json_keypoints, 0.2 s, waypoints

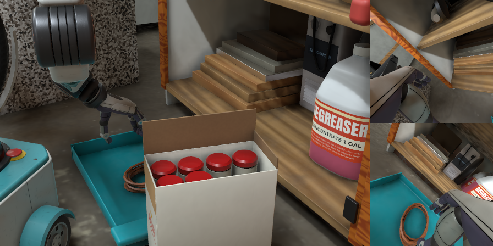R 314 -222 171, 6 -5 -100, 77 -63 8, 65, tips 15 7 122, 21 88 123, 4 88 122, -13 88 120, -28 89 104. L 638 -120 484, 0 0 -100, -100 0 0, 93, tips 15 10 122, 21 -103 119, 4 -105 123, -13 -106 119, -28 -102 98. Camera -668 -735 737, 85 30 -44, 33 -95 -1
{"right": {"points": [306.6, -215.2, 290.4, 281.1, -194.5, 167.4, 346.8, -248.6, 174.3], "thumb": [14.7, 7.3, 121.8], "index": [20.9, 87.7, 123.0], "middle": [3.6, 87.7, 122.3], "ring": [-12.7, 88.1, 119.8], "little": [-27.8, 88.9, 104.2]}, "left": {"points": [638.2, -120.3, 604.2, 581.5, -120.3, 484.3, 694.6, -120.1, 484.2], "thumb": [15.0, 9.7, 122.0], "index": [21.3, -103.4, 119.1], "middle": [4.0, -104.9, 122.9], "ring": [-12.6, -105.6, 119.4], "little": [-28.4, -101.5, 98.4]}}

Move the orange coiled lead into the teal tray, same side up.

{"done": true}
